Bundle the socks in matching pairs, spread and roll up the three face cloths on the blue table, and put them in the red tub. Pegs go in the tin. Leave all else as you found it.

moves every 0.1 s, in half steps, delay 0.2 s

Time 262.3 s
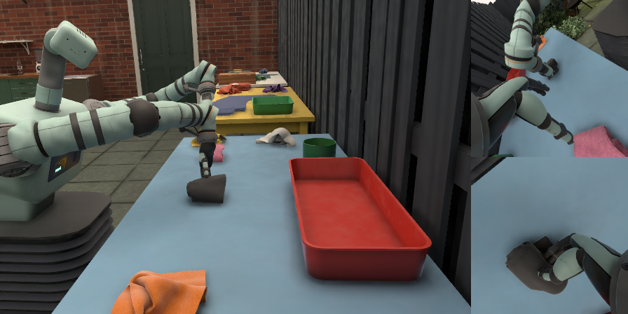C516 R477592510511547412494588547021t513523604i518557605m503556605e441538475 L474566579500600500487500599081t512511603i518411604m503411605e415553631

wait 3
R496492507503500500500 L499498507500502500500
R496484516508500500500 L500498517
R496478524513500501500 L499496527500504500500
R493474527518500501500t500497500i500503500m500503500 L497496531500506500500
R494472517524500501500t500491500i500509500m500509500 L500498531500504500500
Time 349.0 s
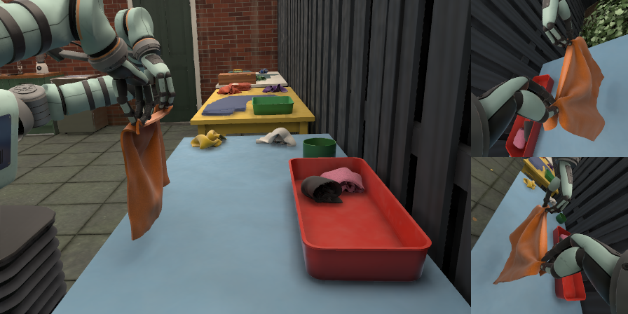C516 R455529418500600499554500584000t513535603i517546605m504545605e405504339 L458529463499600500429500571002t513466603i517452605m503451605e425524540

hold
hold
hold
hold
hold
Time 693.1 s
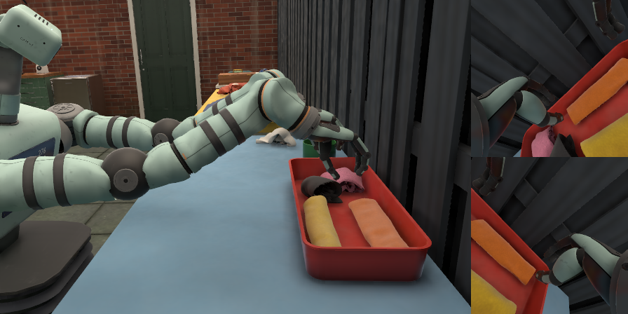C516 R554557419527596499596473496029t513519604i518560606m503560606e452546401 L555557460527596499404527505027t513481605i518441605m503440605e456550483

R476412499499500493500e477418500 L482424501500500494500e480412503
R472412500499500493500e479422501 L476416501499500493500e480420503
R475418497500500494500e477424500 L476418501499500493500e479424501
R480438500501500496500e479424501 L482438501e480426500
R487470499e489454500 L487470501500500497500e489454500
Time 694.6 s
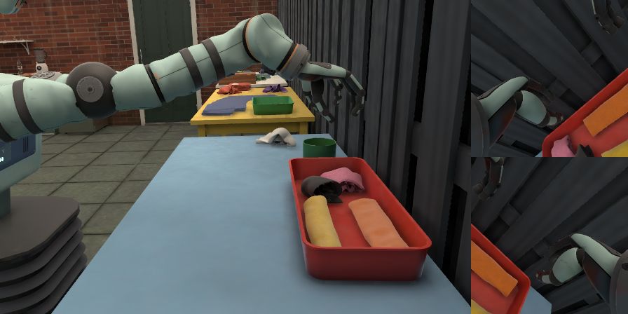C516 R550530420533594499594467496029t513519604i518560606m503560606e443513405 L553533462533595499406533505027t513481605i518441605m503440605e448518487

B498527501
B498533500
B498537500
B497541501
B497546502
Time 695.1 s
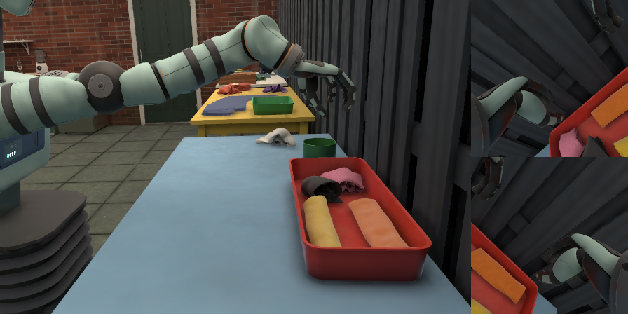C516 R550530435533594499594467496029t513519604i518560606m503560606e443513421 L552533477533595499406533505027t513481605i518441605m503440605e447518503

B496550501
B496554501
B496558501
B496560501
B496563501
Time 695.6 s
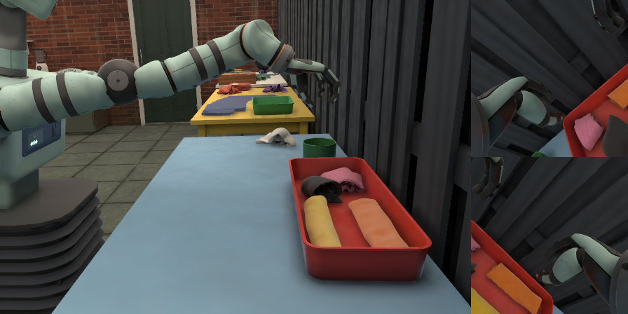C516 R549530460533594499594467496029t513519604i518560606m503560606e442513443 L552533502533595499406533504027t513481605i518441605m503440605e447519525

R490498499 B496566502
B495568502
B495569501
B495571501
B495572502
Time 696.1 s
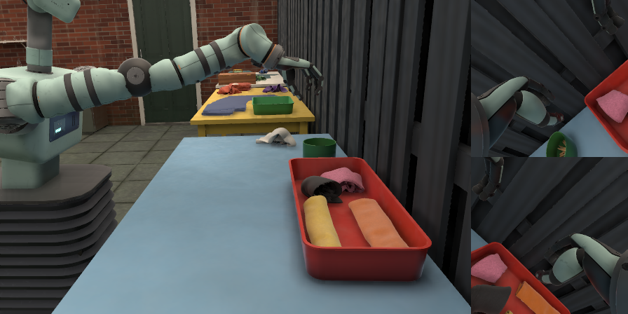C516 R548530497533594499594467497029t513519604i518560606m503560606e442514479 L550533539532595499405533504027t513481605i518441605m503440605e445518561

B495572501
B495573501
B495573502
B495572502
B495571501
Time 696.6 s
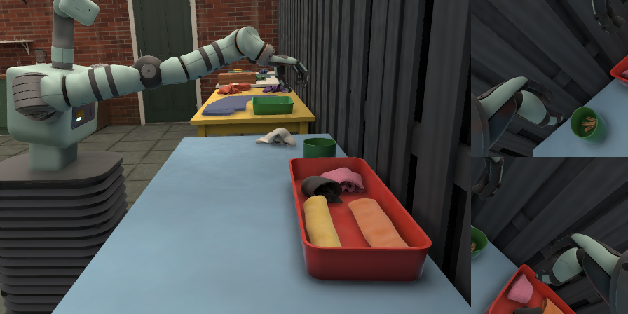C516 R547530538533594499594467497029t513519604i518560606m503560606e440514520 L549533580533595499406533503027t513481605i518441605m503440605e443518602

B494570502
B494568502
B495566501
B496564501
B496561501
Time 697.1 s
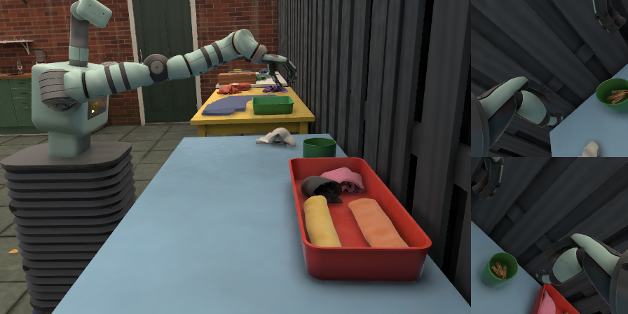C516 R545530579533594499594467498029t513519604i518560606m503560606e438514560 L546533621532595500405532503027t513481605i518441605m503440605e441518642

B496557501
B497553501
B497550501
B497547501
B498543501
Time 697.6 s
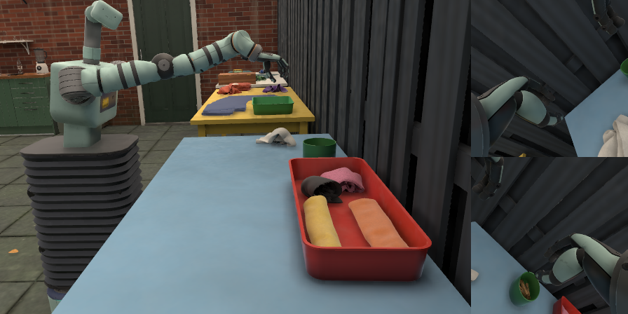C516 R543530616533594499594467498029t513519604i518560606m503560606e437514599 L544532658533594499406533502027t513481605i518441605m503440605e439518681

B498538500
B497533500
B497529502
B498524501
B499518500
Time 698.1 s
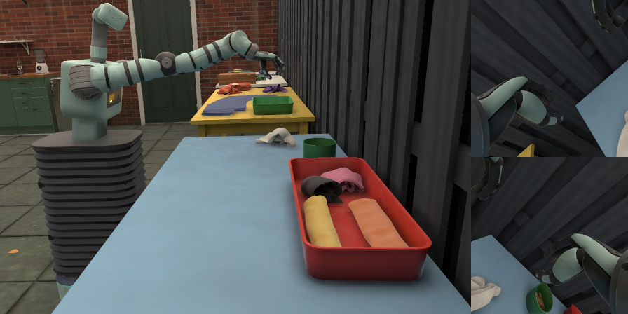C516 R541529637534594499594466499029t513519604i518560606m503560606e436514615 L542532679533594499406533502027t513481605i518441605m503440605e438518698

B499513499
B499507500
hold
hold
hold
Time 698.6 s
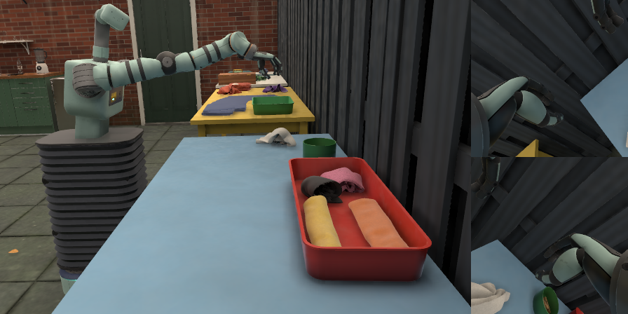C516 R540529646533594499594467499029t513519604i518560606m503560606e436514624 L541532688533594500406533502027t513481605i518441605m503440605e437517706

L513502496
L514502497
hold
hold
L511500494500502500500
